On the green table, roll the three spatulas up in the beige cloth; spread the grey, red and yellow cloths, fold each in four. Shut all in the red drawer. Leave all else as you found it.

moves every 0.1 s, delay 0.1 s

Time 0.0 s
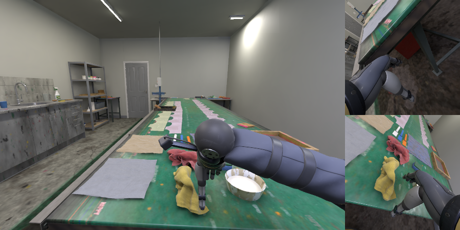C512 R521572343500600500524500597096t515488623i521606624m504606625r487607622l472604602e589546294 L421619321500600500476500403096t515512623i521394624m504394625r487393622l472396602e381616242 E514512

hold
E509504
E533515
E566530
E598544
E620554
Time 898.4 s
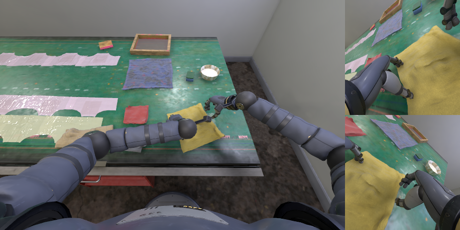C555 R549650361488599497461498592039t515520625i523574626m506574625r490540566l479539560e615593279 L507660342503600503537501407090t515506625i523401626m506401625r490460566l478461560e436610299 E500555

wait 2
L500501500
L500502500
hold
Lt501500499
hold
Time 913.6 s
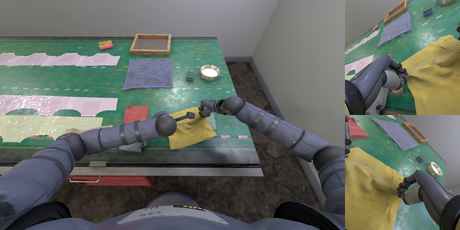C555 R539652358491600499465498594000t517541623i524552625m507551624r490543556l478542551e610598280 L492652342507600505535502406000t516462624i525449626m506448625r490457556l478458551e418608296 E500555

L500499500
R500497500 L500497500
R500493500 L500494500
R500489500 L500490500501500500500
R500487499501500501500 L500487500e499494505
R501487499 L500487501501500501500e499493506
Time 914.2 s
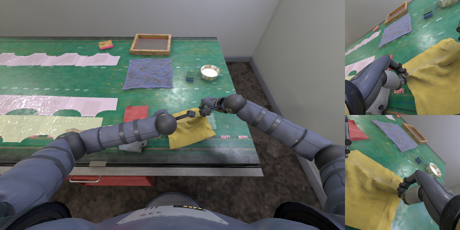C555 R539648358491600500465497594000t517541623i524552625m507551624r490543556l478542551e611597281 L492648342507600506535503406000t516462624i525449626m506448625r490457556l478458551e418607297 E500555

R501487500501500501500 L500487501502501501500
R500487501501501500500 L500487501
R500487500502501500500 L499487501501500500500
R500487500 L500487501502500500500
R500487500501501501500 L500487501
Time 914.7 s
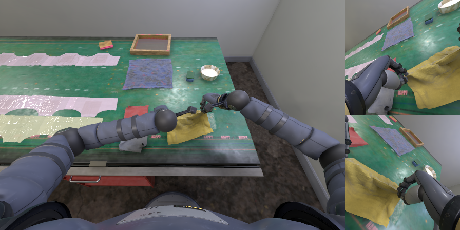C555 R539641358490599503466494594000t517541623i524552625m507551624r490543556l478542551e613595280 L492640343506599509534506406000t516462624i525449626m506448625r490457556l478458551e418604300 E500555

R500486500502501501500 L500486502502501501500
R500485500502501501500 L500485502502501501500
R500484500502501501500 L499485502502501501500
R499484500502502501500 L498485502502501501500
R499485500502502501500 L498485503502501501500e498492506
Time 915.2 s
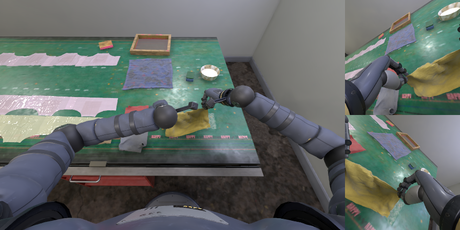C555 R539633359489599506468490594000t517541623i524552625m507551624r490543556l478542551e614593280 L491633344505599512533510406000t516462624i525449626m506448625r490457556l478458551e418602301 E500555

R499487501502502500500 L498487503502502501500e497491506
R499491501503503500500 L499491504502503501500
R499494501503503501500 L499494505503503501500
R499496500502504501500 L498496507503503500500
R499498501503506501500 L497498509503505500500
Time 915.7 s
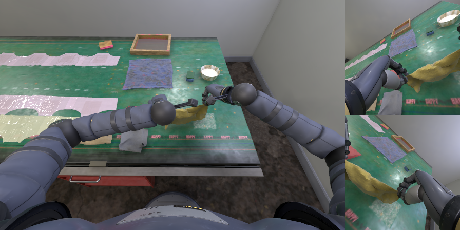C555 R539627359488599512473486595000t517541623i524552625m507551624r490543556l478542551e614593280 L490627347504599517529515405000t516462624i525449626m506448625r490457556l478458551e417599304 E500555

R499499502503507501500 L496499512503507501500
R499499502503508500500 L496499514503507501500
R499500501503508500500 L497499514503507500500
R498500501502508501500e495505502 L496499514503508500500
R498500502502507500500 L496500513502507500500
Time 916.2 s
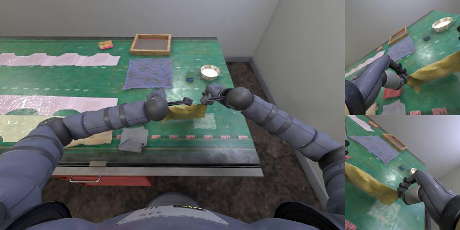C555 R538627360489598518487480597000t517540623i524552625m507551624r490543556l478542551e612596280 L489627354506598521516520403000t516462624i525449626m506448625r490457556l478458551e412596303 E500555

R498500503503507500500 L496501512502506500500
R497502502502507500500 L497502512502507500500
R497503502502506500500 L497503512502506500500
R497503502501505500500 L497503510501505500500
R498503501501504500500 L497502507501504500500e494495500
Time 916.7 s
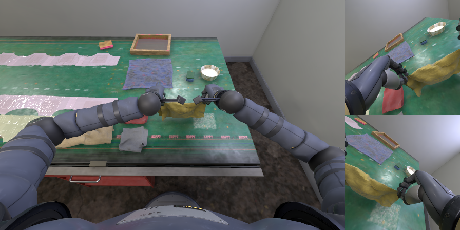C555 R537628362491597524500476597000t517540623i524552625m507551624r490543556l478542551e608600281 L487628361508597524504523403000t516462624i525449626m506448625r490457556l478458551e407593302 E500555

L498501504e496496501
hold
hold
hold
R499500500
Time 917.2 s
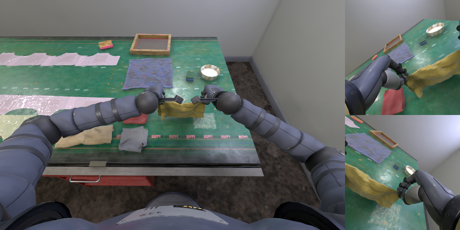C555 R537628362492597525502476597000t517540623i524552625m507551624r490543556l478542551e607601281 L486628363508597524501524403000t516462624i525449626m506449625r490457556l478458551e405592302 E500555

hold
hold
L501500500
hold
hold
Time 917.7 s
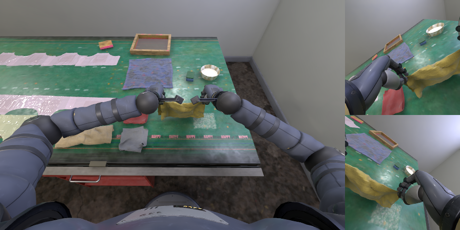C555 R536628362492597525502476597000t517540623i524552625m507551624r490543556l478542551e607601281 L487628363508597524501524403000t516462624i525449626m506449625r490457556l478458551e405592302 E500555

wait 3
R501500500
L499500500
R502501500 L498501500501500500500
R502502500 L497502500
R502501500
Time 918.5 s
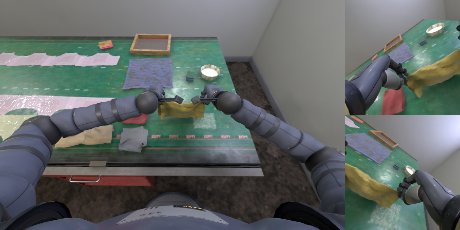C555 R537628362492597525502476597000t517540623i524552625m507551624r490543556l478542551e607601281 L486628363508597525502525403000t516462624i525449626m506449625r490457556l478458551e405592302 E500555

R502501501501501500500 L498501500501500500500
L498501500
R501501500 L498501500
hold
hold
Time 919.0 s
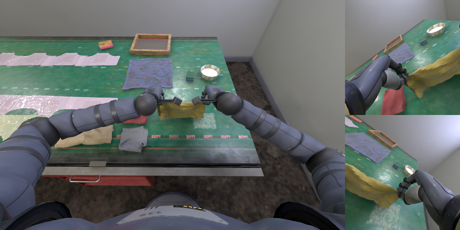C555 R538629363492596525503475597000t517540623i524552625m507551624r490543556l478542551e607601280 L485629363508596526501526403000t516462624i525449626m506449625r490457556l478458551e404592301 E500555

hold
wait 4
R498502502502500500500 L498502502501500500500
R497504503503500500500 L497505504502500500500
R497506502503500500500 L497507503503499500500
R498507500503500500500 L498507499503499500500
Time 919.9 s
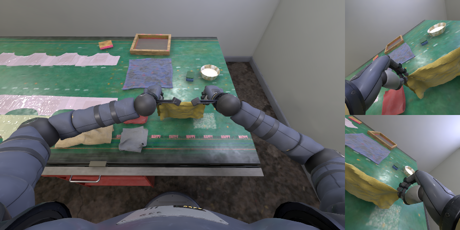C555 R537630363492596528503473596000t517540623i524552625m507551624r490543556l478542551e607602280 L484630364508596527502527404000t516462624i525449626m506449625r490457556l478458551e403593301 E500555

R499506494503500500500 L500506494503500499500
R501504489503500500500 L502504489503500499500
R503504486503500500500 L503503486503500500500
R503504485502500500500t500517493 L503504485503500500500
R502504486502500500500 L502505486502500500500
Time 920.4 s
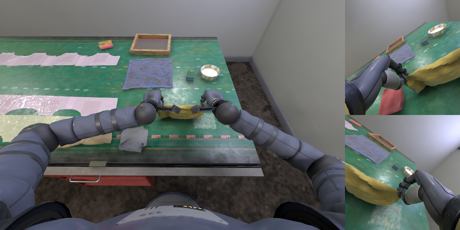C555 R537633360492594533503467594000t517540623i524552625m507551624r490543556l478542551e608604275 L485633360509594533502533406000t516462624i525449626m506449625r490457556l478458551e403596298 E500555

R501505487503500500500e505500490 L501506487502500500500e500504496
R501506488503500500500i498491496 L501505488503499500500e500503496
R501506488503500500500 L501506488503499500500
R501506488503501500500 L501506488503500500500
R501506489503501500500 L500506489503500501500
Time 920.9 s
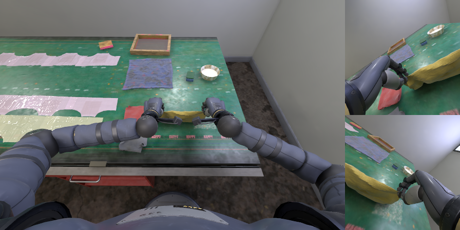C555 R538636352492592539503462592000t517540623i524552625m507551624r490543556l478542551e611606268 L485637352509592538503538408000t516462624i525449626m506449625r490457556l478458551e402600294 E500555

R500507489502500500500 L500507489502500500500
R499507489502500500500 L501507489502500500500
R500507489503500500500 L500507489503500500500
R500508489 L500507489503500500500
R500508490502500500500 L500508489502500500500
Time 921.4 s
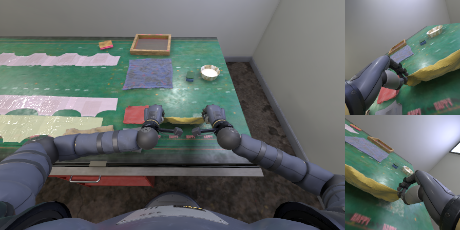C555 R538640347492590543504457590000t517540623i524552625m507551624r490543556l478542551e612607262 L486640347508590542503542409000t516462624i525449626m506449625r490457556l478458551e402603291 E500555

R500508490503501500500 L500508490502500500500
R500508490503501500500 L500508490502499500500
R500508490502500500500 L500509490502499500500e501505496
R500508490502500500500 L500509490503500500500e500504496
R500509490502500500500 L500508490503500500500
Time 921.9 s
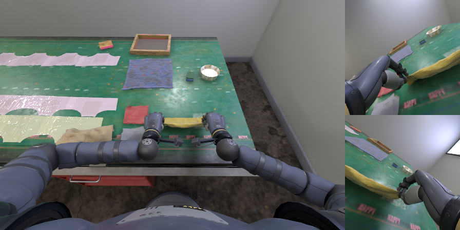C555 R538645341492588547504453588000t517540623i524552625m507551624r490543556l478542551e612610256 L486645341508588547504547412000t516462624i525449626m506449625r490457556l478458551e402607287 E500555

R500509490502500500500 L500508490502500500500
R500508489503500500500 L500508490502500500500
R500508489e501501492 L500508489502500500500
R500508490502500500500e500501494 L500508489503500500500
R500508490503501500500e499502492 L500508490
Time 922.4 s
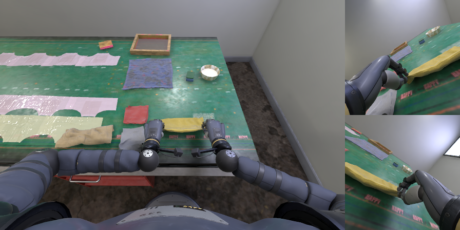C555 R538649336492586550504450586000t517540623i524552625m507551624r490543556l478542551e612610251 L486649336508586550504550414000t516462624i525449626m506449625r490457556l478458551e402609284 E500555

R500508489503501500500 L500508490502500500500
R500507489502500500500 L500507490503499500500
R500507490502500500500 L500508489503499500500
R500508490502500500500 L500508489502500500500
R499508489503500500500 L500507489502500500500
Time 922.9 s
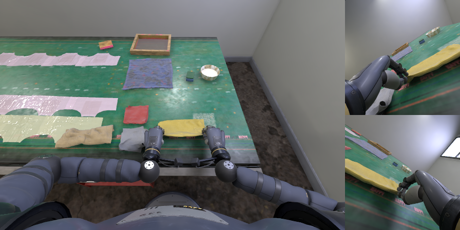C555 R538653330493584554505446584000t517540623i524552625m507551624r490543556l478542551e612611247 L485653331508583555505555416000t516462624i525449626m506449625r490457556l478458551e403613280 E500555

R500507489503500500500 L500507489503500500500e502504496
R500507490502500500500 L500507489503500500500
R500506491502500500500 L500506492
R500504493 L500505494501500500500
hold
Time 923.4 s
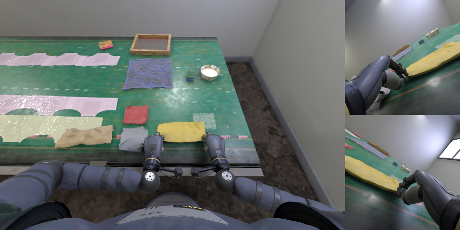C555 R538656325493581558505442581000t517540623i524552625m507551624r490543556l478542551e611612242 L485657325508581558505558419000t516462624i525449626m506449625r490457556l478458551e404615277 E500555

R500501499
L500500500
hold
Ri497491497m498493497
Rt499509496i498497498m499499498r500500502l501500501 Lt500488496i497504498m500502498r500500502l501501501
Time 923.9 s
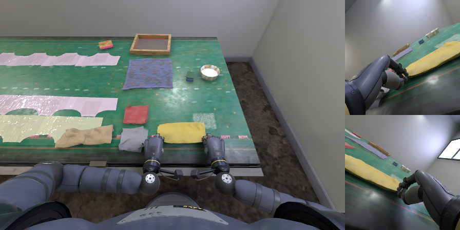C555 R538657324493581559505442581000t517540623i524552625m507551624r490543556l478542551e611612241 L485657324508581559505559419000t516462624i525449626m506449625r490457556l478458551e404615276 E500555

R500499499t499495500i499508500m500510501r500499504l501498505 L500499499t499503499i499491500m500491500r500502506l501501503
Rt498485502i500514501m501518502r500499506 L500499498t499513501i500483501m500483501r500502505l501502504
R500499499t499482502i500516501m500517502r500499504l500498506 Lt499516501i500485500m500483501r500502507l501502506
R500499498t499488502m500510501 L499499499t500512501i500490499m500490500
Rt500496500i500505500m500503500r500500502l501499502 L499499498t500504500i499496499m500497500l500501504
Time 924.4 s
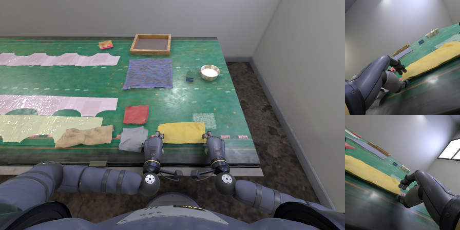C555 R538657323493581559505442581026t515526624i523567625m506568625r490541562l478539557e611612241 L485657324508581559505559419027t515474624i524433626m506432625r490460564l479461557e404615276 E500555

R500499499l501500502
R500499498r500500502 L500500499l500500501
Rr500500502 L500499499
L500499498
R500499499r500499501
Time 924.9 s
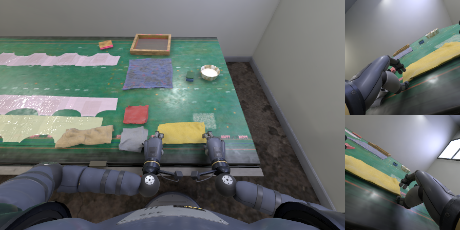C555 R538657323493581559505442581030t515525624i523570625m506570625r490541565l479539560e612612240 L485656323508581559505559419030t515476624i523430625m506431625r490460566l479461560e403615276 E500555

hold
Rr500499501
hold
R499500499t500495500i500504500m500504500 Lt500505500i500495500m500495500
R499497495500501500500t500494500m500505500 L501497495499499501500
R500493490499501500500i500504500 L501493490498500501500
R501488491496499499500t500498500 L500487491496501500500
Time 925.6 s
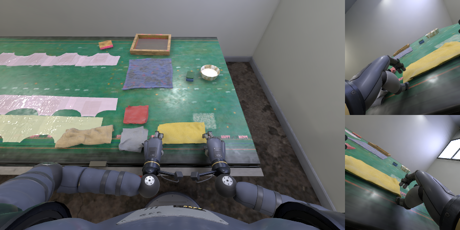C555 R538656321493581559506442581037t515521624i523573625m506573625r491540566l479539560e612612240 L485656322507581558505558419037t515479624i523427625m506427625r490460566l479461560e404616275 E500555

R502484495494497499500 L498482496494503500500e491490506
R505479500492493500500 L495479503492507500500e483481511
R507477503490489500500 L493478508490511501500e476474512
R505481502491487499500 L494481510491512501500e475472512
R503486502492487499500 L496485509492513501500
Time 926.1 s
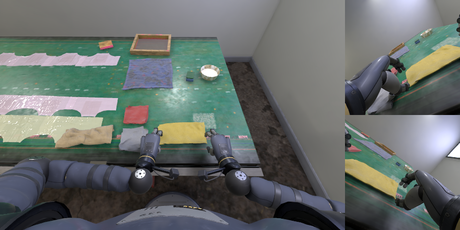C555 R540647319489588547497452588040t515519624i523575625m506574625r491540566l479539560e620602243 L484647321512588546495547412040t515480624i523425625m506426625r490460566l479461560e396608279 E500555

R501490501493488499500 L499490509493513501500
R498492501494488498500 L501493510495513502500
R496494502495487498500 L502494512496513502500
R495495502496487498500 L503494513496513502500
R494496501496487498500 L504495514496513503500
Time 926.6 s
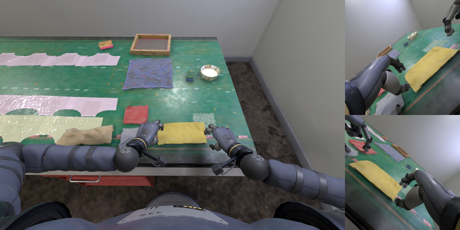C555 R539641319482593532473464589040t515519624i523575625m506574625r491540566l479539560e628590250 L484641326518593532472536411040t515480624i523425625m506426625r490460566l479461560e387595284 E500555

R492496501496486498500 L505496514496513503500
R492496502497486497500 L506496513497513503500
R491497501498486497500 L506497514498514503500e500478515
R490497501498486497500 L507497514498514503500
R490497501498487497500 L507497513497514503500
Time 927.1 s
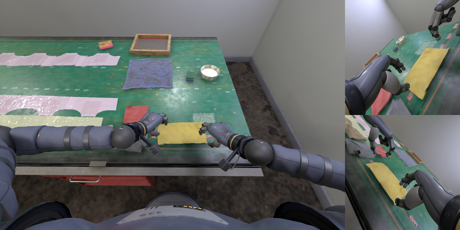C555 R534639319480596520446472580040t515519624i523575625m506574625r491540566l479539560e629583258 L487639334519596520445528421040t515480624i523425625m506426625r490460566l479461560e386582293 E500555

R490498501498487497500 L507498512497514503500
R490499502498486497500 L507498513498513503500
R490499502498486497500 L508499511498513502500
R490499502498486496500 L509500510497514502500
R488500501499486496500e493492524 L511501510497515503500
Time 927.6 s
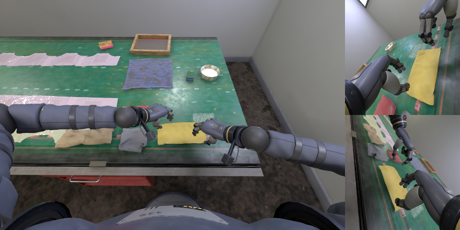C555 R529639320482598512426479564040t515519624i523575625m506574625r491540566l479539560e627580268 L491639340518598511425521437040t515480624i523425625m506426625r490460566l479461560e391569303 E500555

R487501502499485495500e491493526 L513501510498516504500
R486502504500484494500e489495527 L515502510497517504500e539450531
R486503504501484495500 L516503509497517504500
R489503503501487496500 L513502508498513503500
R492502502500490497500 L509501507499508502500
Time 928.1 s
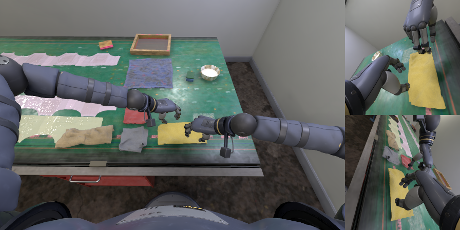C555 R522639321488599507410486542040t515519624i523575625m506574625r491540566l479539560e623577280 L499640344514599502409513460040t515480624i523425625m506426625r490460566l479461560e409548316 E500555

R493501501501492498500 L507500506500507502500e544473508
R492502501501493498500 L507501504499508502500e527489504
R490503502501491497500 L510504504498510502500e521501504
R487505504502487495500 L513506506498513503500e524506505
R487507505503486495500 L515508507499514504500e527508505
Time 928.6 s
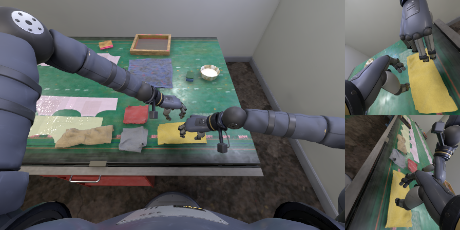C555 R518641323492599507404491525040t515519624i523575625m506574625r491540566l479539560e618577288 L504640348510600498403509477040t515480624i523425625m506426625r490460566l479461560e430535321 E500555

R488508504502488496500 L515508507499513504500e526510504
R490508503502490497500 L513508505499511503500e521512503
R492508502502492498500 L510508503500509502500e515512502
R494510501501495499500 L506510502500505501500e510513502
R496512500501497500500 L503512501500502501500e505514502
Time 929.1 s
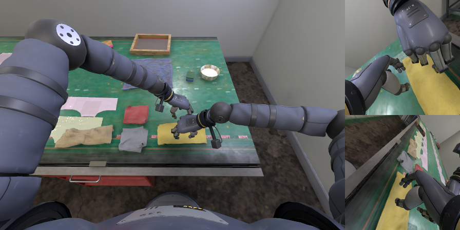C555 R512645325498599510400497503040t515519624i523575625m506574625r491540566l479539560e609577297 L510645351502600495400502500040t515480624i523425625m506426625r490460566l479461560e442540322 E500555

R499513500 L501514500
R500514500 L501514500
R500510499 L500510500
R500504499
hold
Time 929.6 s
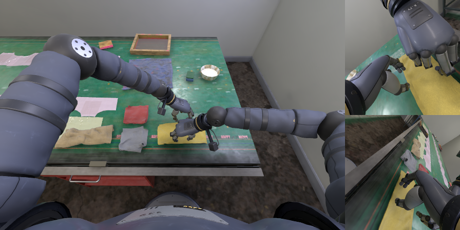C555 R511652325497599511400497500040t515519624i523575625m506574625r491540566l479539560e608580297 L511652351501600495400501502040t515480624i523425625m506426625r490460566l479461560e444547323 E500555

R500500500
Rt500499500m500501500 Lt500501500m500499500
R500501500t500497500i500503500m500503500 L500502500500501500500t500503500i500497500m500497500
R500504501500500499500 L500504500e495507500
R500507501 L500507499
R500508501 L499509500500500499500
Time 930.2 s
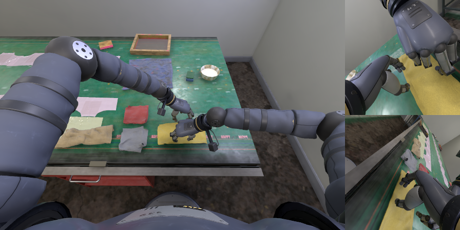C555 R511653325498599511400498500045t515517624i523577625m506577625r491540566l479539560e607581297 L511653351501600495400501503044t515482624i523423625m506423625r490460566l479461560e443549323 E500555

R500509501499500500500 L499510499
R500510501 L500510499e497513500
R499509500 L500509499e497512500
R499506500 L499507500e497510500
R500503500500500499500 L499504500
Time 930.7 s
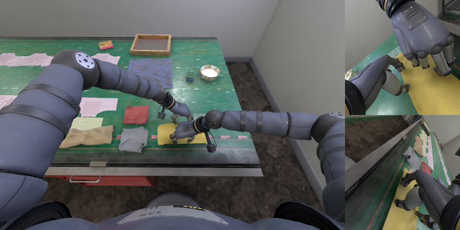C555 R511659325498599510400498500046t515516624i523577625m506577625r491540566l479539560e605584297 L511659351502600495400502503046t515483624i523423625m506423625r490460566l479461560e441556323 E500555

L500501500
R500500500
hold
hold
R500501500 L500501499
R500503501 L500502499
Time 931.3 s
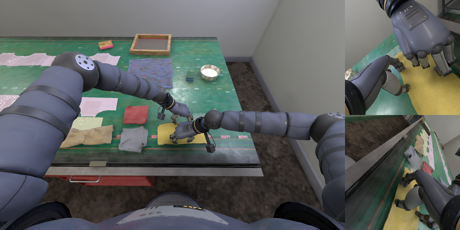C555 R511659326499599510400499500046t515516624i523577625m506577625r491540566l479539560e605583297 L511659351502600495400502502046t515483624i523423625m506423625r490460566l479461560e441557323 E500555

R500504501 L500503500
R500503500 L500502500
R500504500 L500502500
L500503500
R501504500
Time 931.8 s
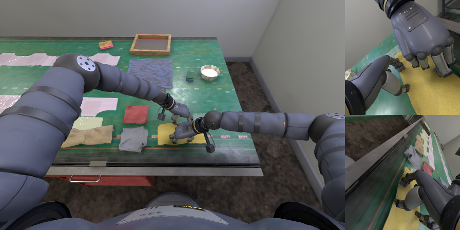C555 R511660326499599510400499500046t515516624i523577625m506577625r491540566l479539560e605584298 L511660351502600495400502503046t515484624i523423625m506423625r490460566l479461560e442557323 E500555

R501505500i501501500 L499504500
Lt500500501
hold
Rt500501500
hold
Lt501501500
Rt500509500i500492500m500492500 Lt500492500i500508500m500508500
R502505500t500512500i500489500m500488500 L498504500t500488500i500511500m500512500
R503505500500500501500t500512500i500488500m500488500 Lt500488500i500511500m500512500
